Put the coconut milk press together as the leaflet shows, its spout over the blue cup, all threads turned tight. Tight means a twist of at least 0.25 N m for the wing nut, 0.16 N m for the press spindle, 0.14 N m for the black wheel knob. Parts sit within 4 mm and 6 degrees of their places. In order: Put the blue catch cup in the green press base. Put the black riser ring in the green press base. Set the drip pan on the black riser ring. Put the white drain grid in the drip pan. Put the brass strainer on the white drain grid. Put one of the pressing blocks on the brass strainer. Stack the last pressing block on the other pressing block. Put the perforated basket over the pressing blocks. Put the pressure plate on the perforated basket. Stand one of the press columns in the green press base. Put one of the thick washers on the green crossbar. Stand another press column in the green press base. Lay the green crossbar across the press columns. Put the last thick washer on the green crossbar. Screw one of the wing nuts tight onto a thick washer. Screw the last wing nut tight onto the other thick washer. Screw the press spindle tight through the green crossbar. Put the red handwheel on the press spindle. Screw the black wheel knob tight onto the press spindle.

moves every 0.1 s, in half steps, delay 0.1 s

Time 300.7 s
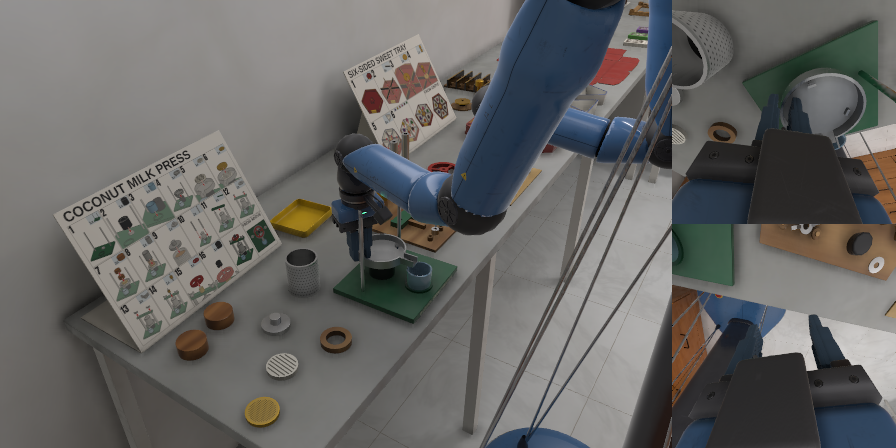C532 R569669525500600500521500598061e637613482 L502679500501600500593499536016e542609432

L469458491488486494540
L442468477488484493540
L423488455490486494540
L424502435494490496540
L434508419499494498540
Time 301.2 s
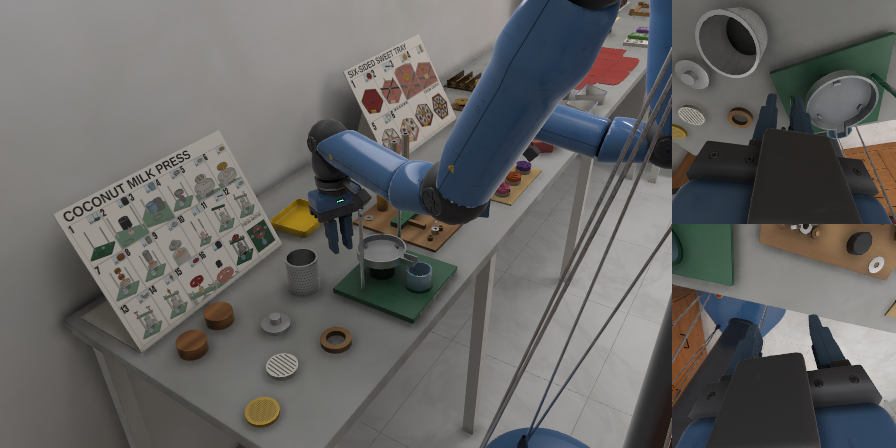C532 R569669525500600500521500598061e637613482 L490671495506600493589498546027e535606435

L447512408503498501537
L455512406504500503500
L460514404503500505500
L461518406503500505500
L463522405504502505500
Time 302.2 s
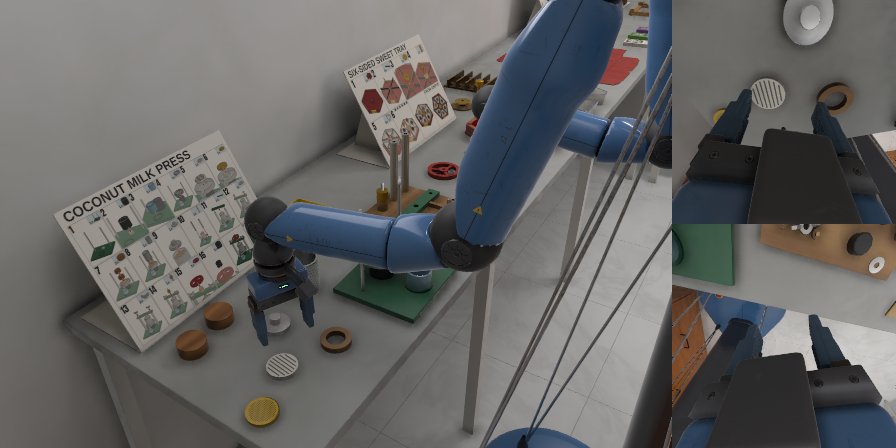C532 R569669525500600500521500598061e637613482 L466683446502600499588499547078e537612414

L495526480501500502500
L497516490
L497508495
hold
hold
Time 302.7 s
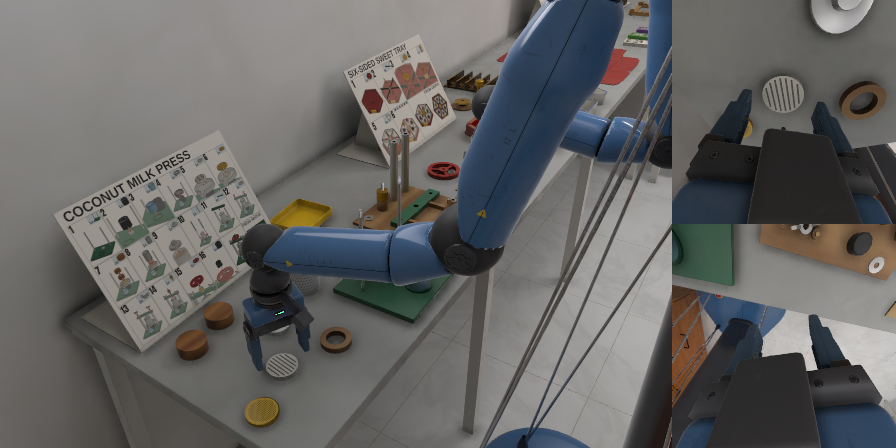C532 R569669525500600500521500598061e637613482 L465690441500600500588500547078e537612413

hold
L501508502
L501516502
L500522500
L500524500
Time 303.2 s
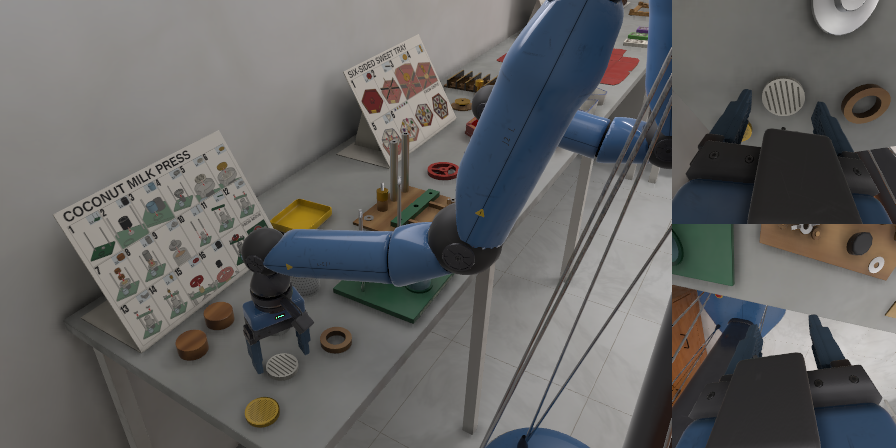C532 R569669525500600500521500598061e637613482 L465692441500600500588500547078e536611413

L500518500
L500510500
L500504500
hold
L500500500
L500500500500500500467
hold
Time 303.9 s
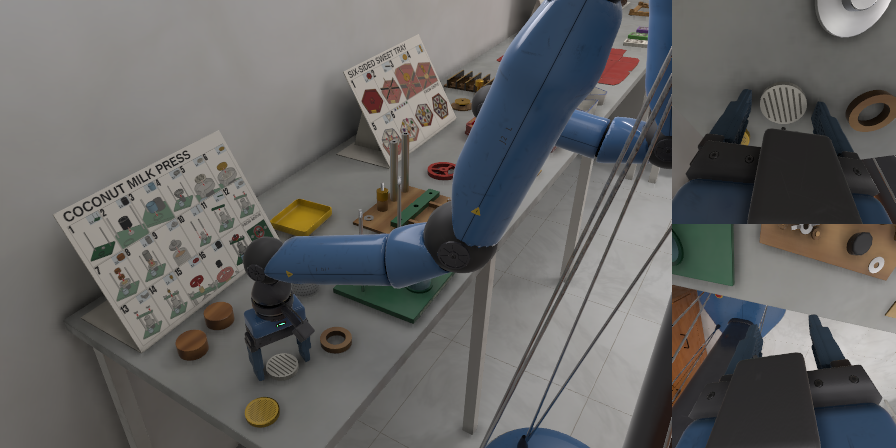C532 R569669525500600500521500598061e637613482 L464696441500600500588500547078e535611413

hold
hold
hold
hold
hold
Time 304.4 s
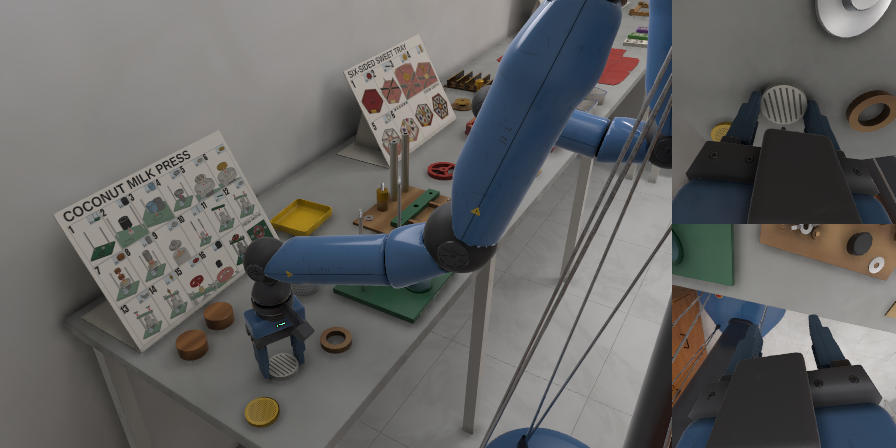C532 R569669525500600500521500598061e637613482 L464696441500600500588500547056e535611413

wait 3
L502492499
L503480501
L510464506501498502500
L520450515501494502500
L539438526501490502500
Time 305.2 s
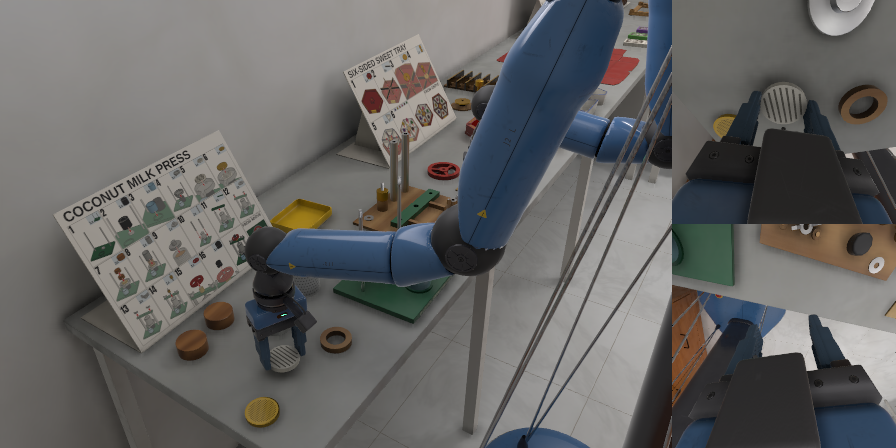C532 R569669525500600500521500598061e637613482 L466690442499600500588501548056e537612413

L554432538502486504500
L566440546503486505500
L574452553503486505500
L578464556504486503500
L582472558504484503500
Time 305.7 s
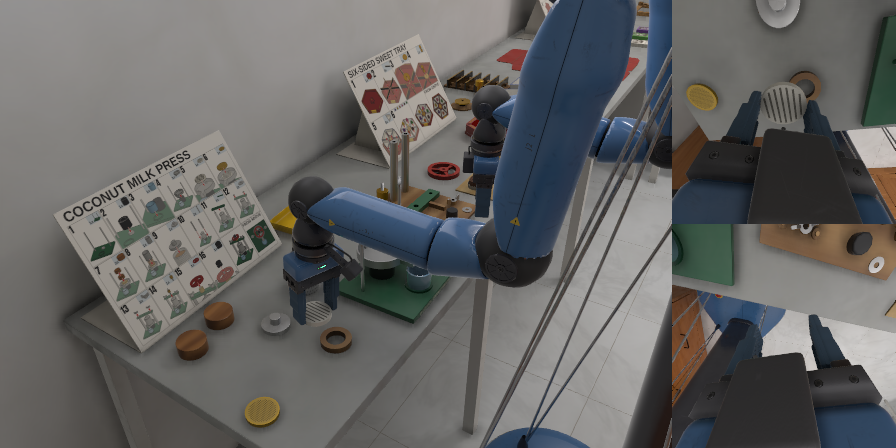C532 R569669525500600500521500598061e637613482 L483674454494600501581504559056e551614409

L582476560504484505500
L582478560504486505500
L582480560504486503500
L580482564503486501500
L573484573501486502500
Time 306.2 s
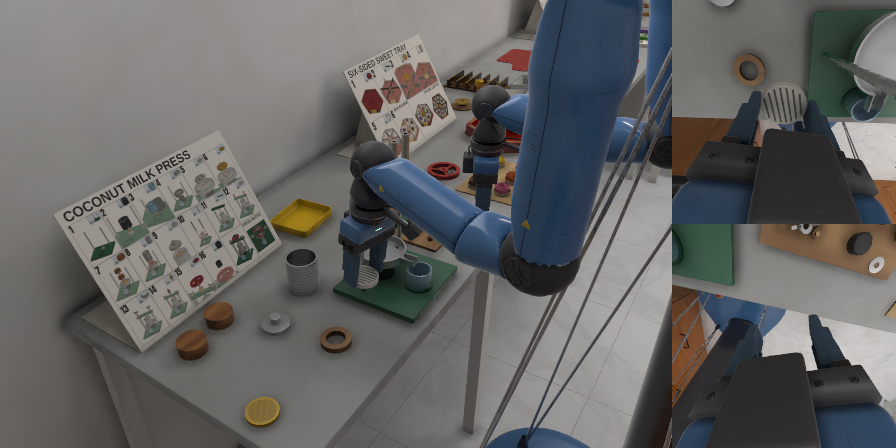C532 R569669525500600500521500598061e637613482 L505668470490599503571505570056e558615404

L564486582500486500500
L548490590498486496500
L528494595497486495500
L506502590497488493500
L488512577497490490500
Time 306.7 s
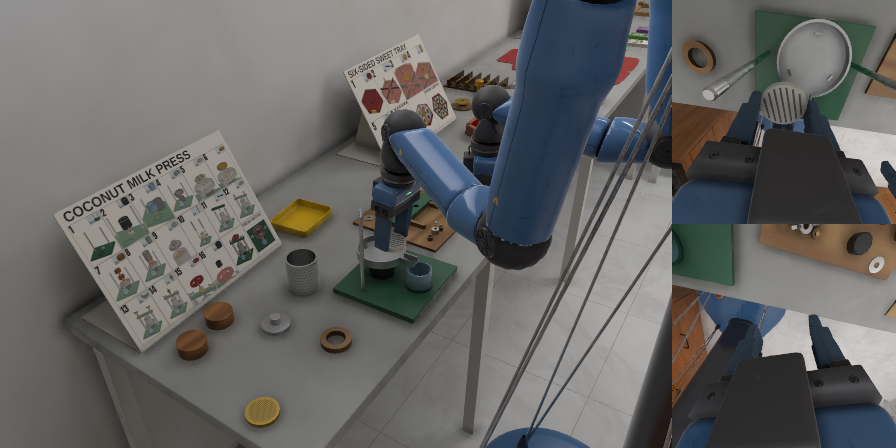C532 R569669525500600500521500598061e637613482 L518665494491600500562506579056e553614417

L481522552501492488500
L481528529502494490500
L486524513503496492500
L495516507
L499512503
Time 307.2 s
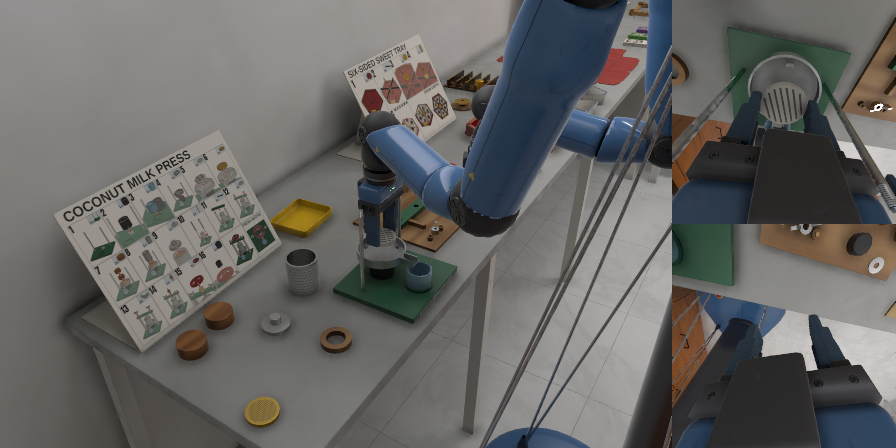C532 R569669525500600500521500598061e637613482 L514671504500600500557500582056e547610432

L502510499
L502506499
L500504500
hold
hold
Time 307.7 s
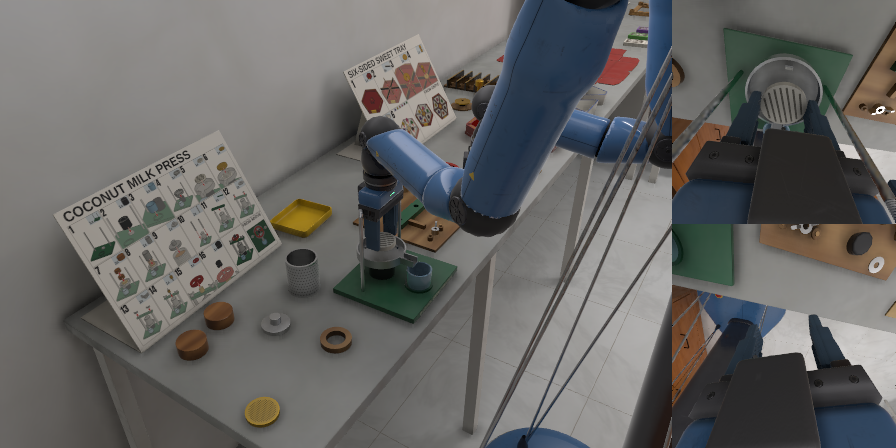C532 R569669525500600500521500598061e637613482 L514673504500600500557500582056e546610432

hold
L500508500
L500516500
L500520500
L498518501
L500516500
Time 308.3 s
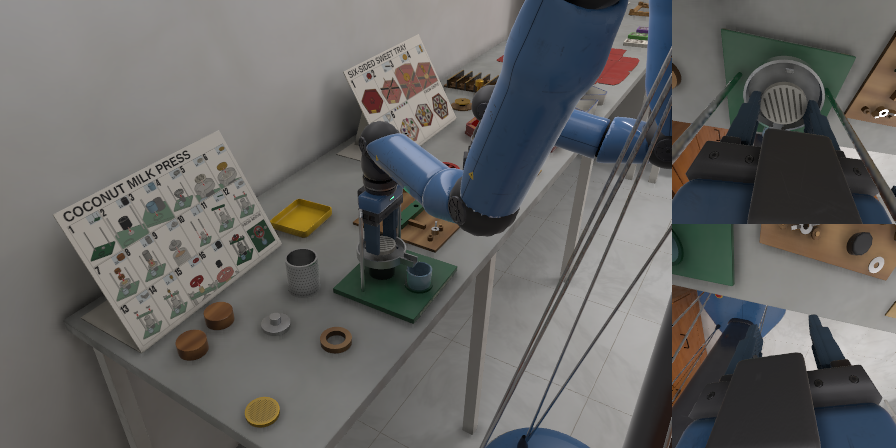C532 R569669525500600500521500598061e637613482 L514676505500600500557500582056e546609432

L500514500
hold
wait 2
L500500500500500500512
hold
hold
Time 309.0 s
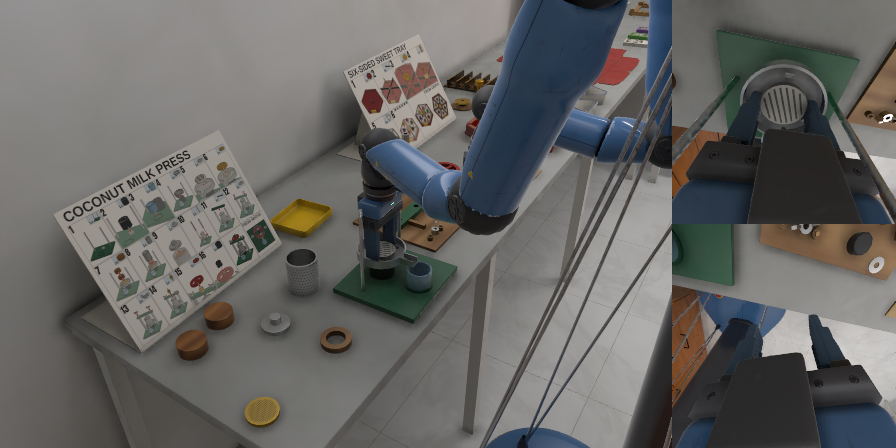C532 R569669525500600500521500598061e637613482 L513679505500600500557500582056e546609432

hold
hold
hold
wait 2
L504492498
L506482495500498500510
